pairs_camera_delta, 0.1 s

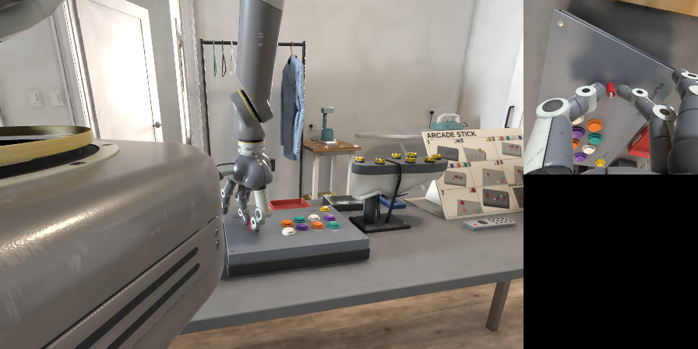R -27 114 665, -1 94 34, -54 -29 79, 16, tips 0 -20 176, 30 95 176, 0 19 178, -30 96 176. Base. Camera 377, -2 -96 -27

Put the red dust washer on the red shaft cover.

position x=+0 y=+0 z=+0 grip=+2 thumb thumb_x=+0 thumb_y=-1 thumb_z=+0 index index_x=+0 index_y=+21 index_z=-12 middle middle_x=+0 middle_y=+1 middle_z=+0 ring ring_x=+0 ring_y=+20 ring_z=-11
